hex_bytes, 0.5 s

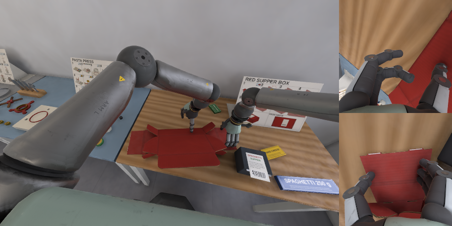R 339 607 358, 1 100 0, 3 0 -100, 98, tips 0 -58 144, 23 60 146, 0 58 146, -23 59 146. L 107 556 472, -16 92 37, 27 40 -87, 59, tips 0 98 131, 23 6 137, 0 22 97, -23 0 140. Base. Camera 626, 0 74 67, 100 0 0

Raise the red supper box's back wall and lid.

8008008008008008003AD8008008008008008008008008008008008008008008008008008008EF8007E8819800800800800800800800800800800800800
